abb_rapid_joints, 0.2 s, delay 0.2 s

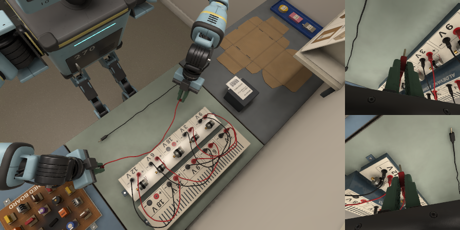R joints 131 61 -108 106 107 -66 -33, 508 -273 162, 10 34 -94, -96 30 0, 10. L joints 131 46 -109 113 100 -58 -7, 489 145 159, 12 -34 -93, 94 34 0, 10. Torso joints 416. Base. Camera 721 -186 923, -24 30 -92, 66 74 7
T_ROB_R: MoveAbsJ [130.6,61.2,-107.6,105.6,106.7,-66.0,-32.8], vmax, fine, tool0;
T_ROB_R: g_MoveTo 9.8;
T_ROB_L: MoveAbsJ [131.4,46.4,-108.7,112.7,100.1,-58.5,-7.3], vmax, fine, tool0;
T_ROB_L: g_MoveTo 9.8;
Set_torso [415.7];
Set_base [0.0,0.0,0.0];

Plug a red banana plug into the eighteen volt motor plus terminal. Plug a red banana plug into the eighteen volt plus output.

T_ROB_R: MoveAbsJ [130.4,57.0,-106.5,97.9,110.1,-55.3,-24.9], vmax, fine, tool0;
T_ROB_R: g_MoveTo 0.0;
T_ROB_L: MoveAbsJ [130.1,44.0,-107.0,111.1,91.8,-48.0,10.0], vmax, fine, tool0;
T_ROB_L: g_MoveTo 0.0;
Set_torso [414.0];
Set_base [-0.1,0.0,0.0];
